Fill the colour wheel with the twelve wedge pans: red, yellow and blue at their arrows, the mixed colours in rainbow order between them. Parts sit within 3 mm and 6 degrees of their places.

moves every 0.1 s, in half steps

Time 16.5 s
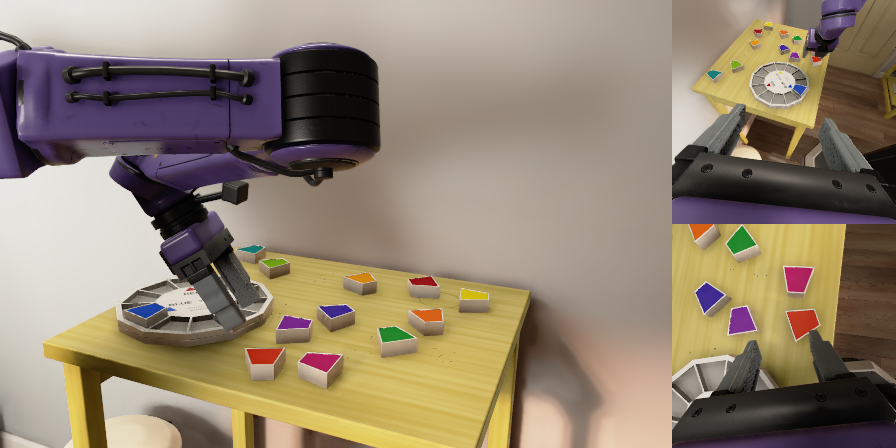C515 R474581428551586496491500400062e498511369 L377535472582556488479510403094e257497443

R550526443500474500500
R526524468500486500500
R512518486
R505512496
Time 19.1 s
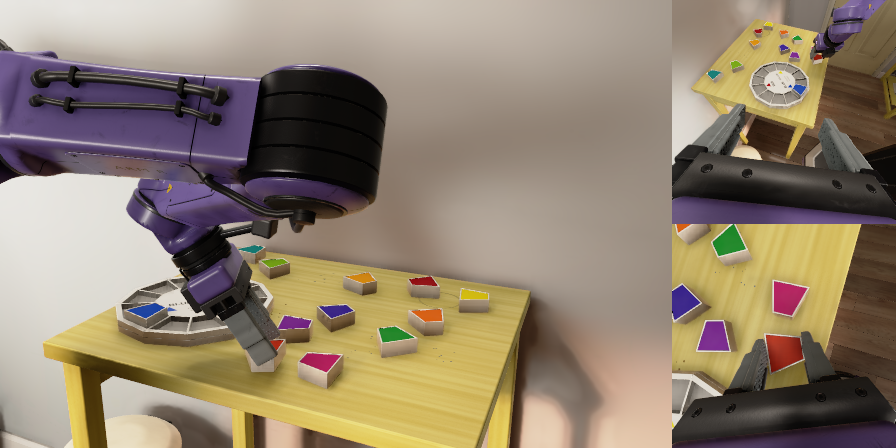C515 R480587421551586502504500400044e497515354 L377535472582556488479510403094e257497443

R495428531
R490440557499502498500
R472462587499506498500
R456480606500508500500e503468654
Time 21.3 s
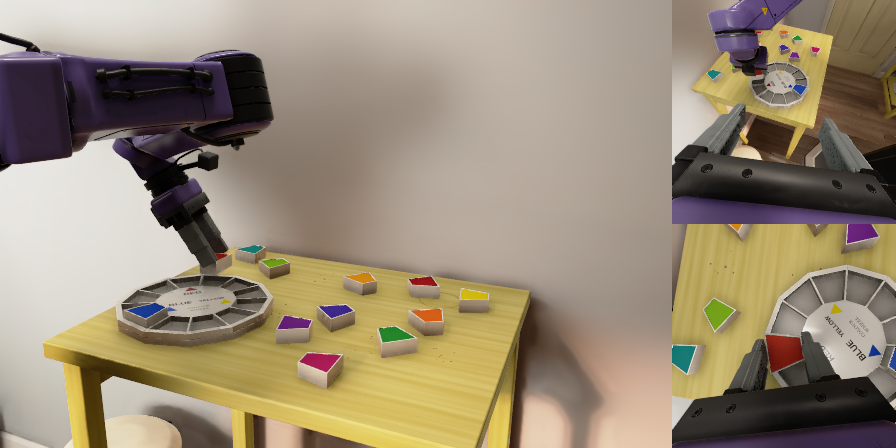C515 R452581487550586493486500401044e470511424 L377535472582556488479510403094e257497443

R500508500
R500512500499500498500
R500514500
R500514500
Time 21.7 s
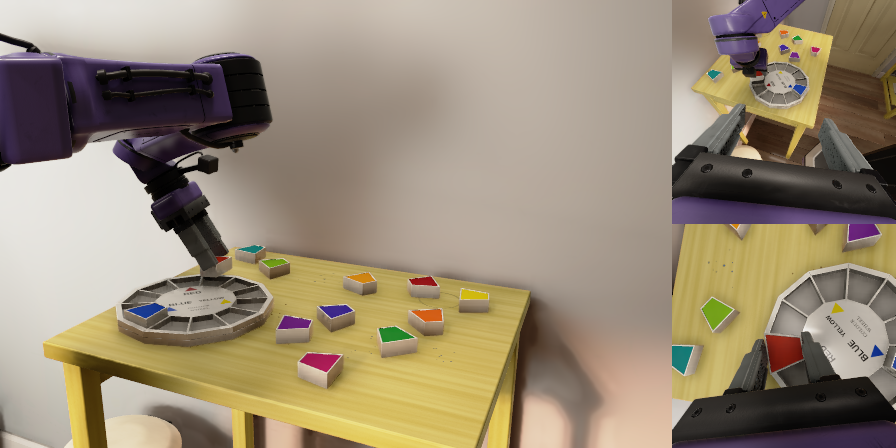C515 R452582487551586493486500401044e470512424 L377535472582556488480510403094e257497443

R500516500
R500516500
R500516500
R500514500
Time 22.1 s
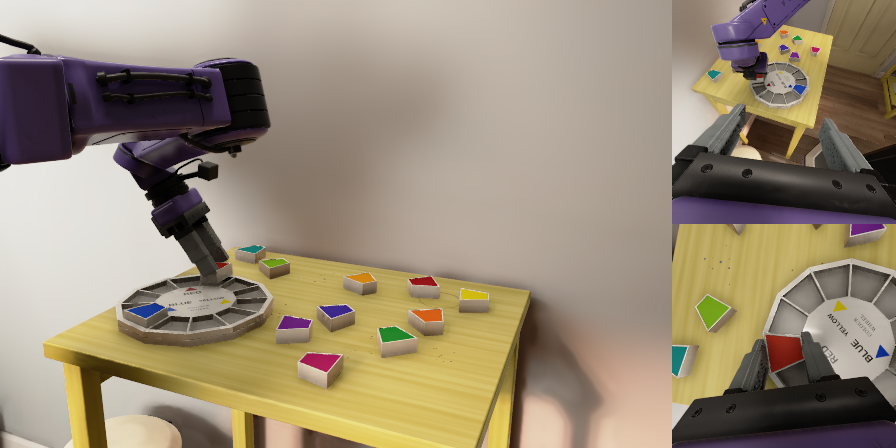C515 R452585487551586493486500401044e469514425 L377535472582556488480510403094e257497443

R500514500
R500514500
R500514500
R500510500
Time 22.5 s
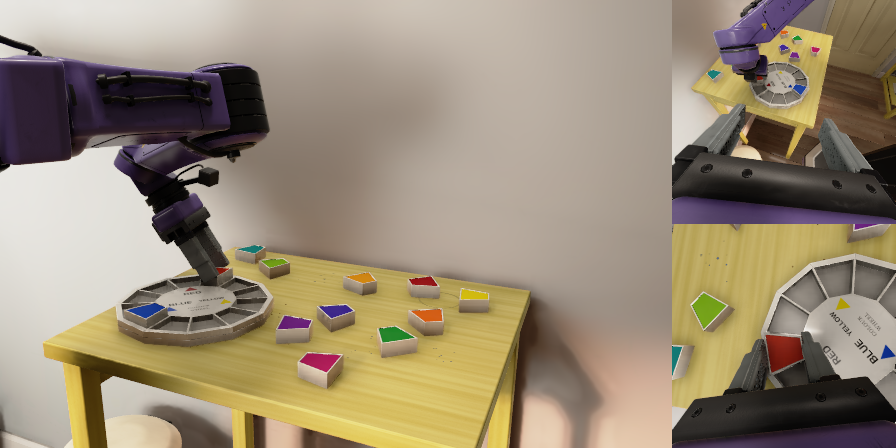C515 R452587487551586493486500401044e469515425 L377535472582556488479510403094e257497443

hold
hold
R500502500500500500518
hold
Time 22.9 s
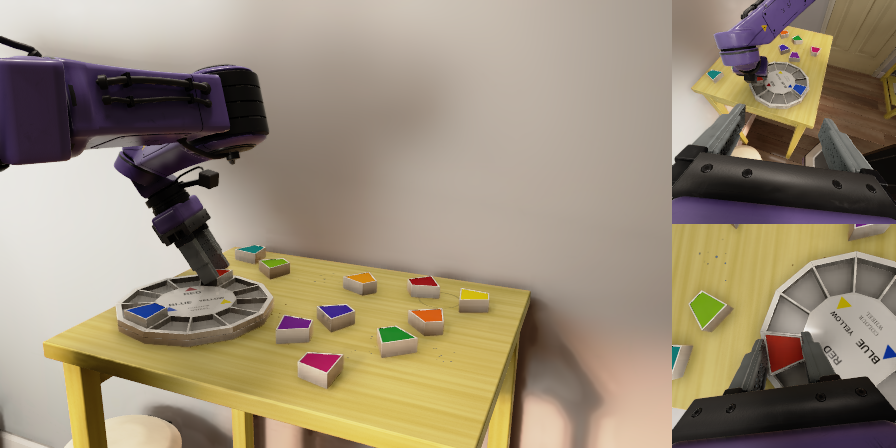C515 R452588487551586493486500401052e469515425 L377535472582556488479510403094e257497443

hold
hold
R499498498
R499494498
R500488500
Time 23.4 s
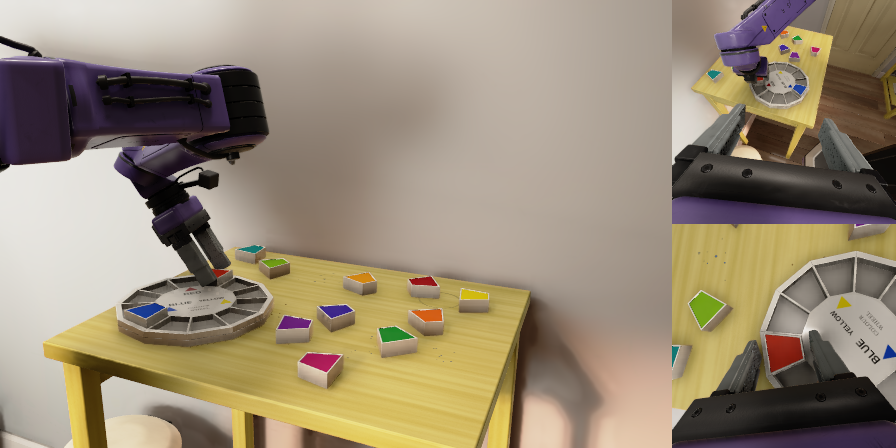C515 R452588487551586493486500401062e469515425 L377535472582556488479510403094e257497443

R502474499
R505462496
R521458485500496500500
R543464471500492500500
